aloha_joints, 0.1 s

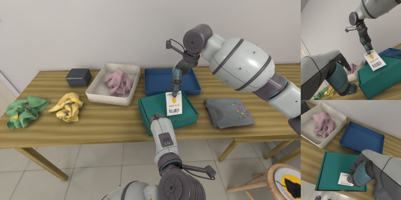R joints 82 42 -53 101 70 -100 61, 682 -159 976, -53 22 -82, 82 -11 -56, 0, tips 21 50 153, 25 66 154, 8 56 78. L joints 38 12 -66 135 -58 -99 54, 504 -57 963, 63 13 -76, -75 -16 -65, 32, tips 21 -22 153, 21 -94 154, 9 -54 93. Torso joints 472. Base. Head -5 46. Camera 201 -7 1434, 70 -6 -72, -8 -100 0
[0.665, 0.214, -1.160, 2.348, -1.014, -1.727, 0.945, 0.27, 0.021, -0.022, 0.153, 0.021, -0.094, 0.154, 0.009, -0.054, 0.093, 1.431, 0.733, -0.918, 1.769, 1.228, -1.749, 1.064, 0.00, 0.021, 0.050, 0.153, 0.025, 0.066, 0.154, 0.008, 0.056, 0.078, 0.472, 0.000, 0.000, 0.000, -0.082, 0.798]

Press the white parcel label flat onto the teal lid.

[0.666, 0.214, -1.161, 2.350, -1.015, -1.728, 0.943, 0.27, 0.021, -0.022, 0.153, 0.022, -0.095, 0.154, 0.009, -0.055, 0.093, 1.527, 0.644, -1.016, 1.623, 1.269, -1.818, 1.002, 0.00, 0.022, 0.058, 0.150, 0.027, 0.059, 0.152, 0.008, 0.055, 0.079, 0.472, 0.000, 0.000, -0.001, -0.079, 0.799]
